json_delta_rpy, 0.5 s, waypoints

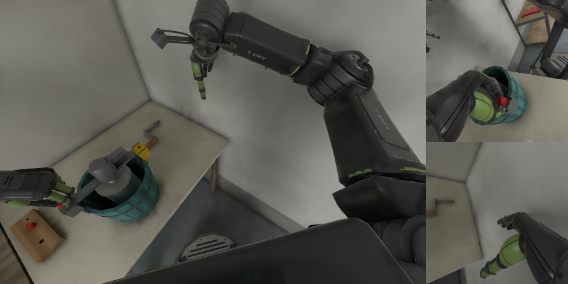R 554 -73 1150, 0 -1 -100, 100 0 0, 96, tips 15 -12 123, 21 106 124, 4 106 125, -13 107 122, -28 104 102. L 305 352 1013, 2 -2 -100, -6 100 -2, 13, tips 15 -30 124, 23 -59 125, 6 -57 125, -10 -43 56, -22 -42 51. Base. Camera 95 -15 1434, 60 -13 -79, -22 -98 0

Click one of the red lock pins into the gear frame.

{"right": {"position": {"x": 0.5, "y": 0.3, "z": -0.3}, "thumb": {"thumb_x": 0.0, "thumb_y": 0.1, "thumb_z": 0.0}}, "left": {"position": {"x": 0.7, "y": 0.0, "z": -10.6}, "rotation": {"roll": 0.0, "pitch": 0.2, "yaw": 0.0}, "grip": 0.00, "thumb": {"thumb_x": 1.7, "thumb_y": -12.6, "thumb_z": -3.5}, "index": {"index_x": -0.8, "index_y": 6.3, "index_z": -2.3}, "middle": {"middle_x": 0.1, "middle_y": 5.3, "middle_z": -2.2}, "ring": {"ring_x": -0.1, "ring_y": -0.2, "ring_z": -0.2}, "little": {"little_x": 0.4, "little_y": -0.1, "little_z": 0.1}}}
